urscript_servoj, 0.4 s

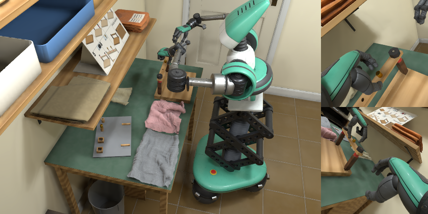R joints 74 96 -78 91 165 -55 -92, 478 -415 163, 31 40 -86, 52 69 51, 52, tips 15 13 124, 24 81 125, 6 81 125, -10 40 66, -22 39 60. L joints 103 17 -94 103 47 -58 73, 509 -148 177, 14 -21 -97, -85 48 -22, 40, tips 15 -20 124, 24 -74 126, 6 -74 125, -10 -40 65, -21 -39 59. Torso joints 199. Base. Camera 133 1469 1286, 18 -72 -67, -97 -25 0
servoj([1.2911, 1.6769, -1.3660, 1.5818, 2.8800, -0.9673, -1.6142]) # right
rq_move(116) # right
set_thumb([0.015, 0.013, 0.124]) # right
set_index([0.024, 0.081, 0.125]) # right
set_middle([0.006, 0.081, 0.125]) # right
set_ring([-0.010, 0.040, 0.066]) # right
set_little([-0.022, 0.039, 0.060]) # right
servoj([1.7958, 0.3003, -1.6458, 1.8058, 0.8234, -1.0054, 1.2803]) # left
rq_move(150) # left
set_thumb([0.015, -0.020, 0.124]) # left
set_index([0.024, -0.074, 0.126]) # left
set_middle([0.006, -0.074, 0.125]) # left
set_ring([-0.010, -0.040, 0.065]) # left
set_little([-0.021, -0.039, 0.059]) # left
set_torso([0.199])
set_base([0.000, 0.000, 0.0000])

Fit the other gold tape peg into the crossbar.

servoj([1.8148, 0.3011, -1.6243, 1.8054, 0.8575, -1.0203, 1.2609]) # left
rq_move(145) # left
set_thumb([0.015, -0.019, 0.124]) # left
set_index([0.024, -0.075, 0.126]) # left
set_middle([0.006, -0.075, 0.125]) # left
set_ring([-0.010, -0.041, 0.066]) # left
set_little([-0.022, -0.039, 0.059]) # left
set_base([0.000, 0.000, -0.0002])
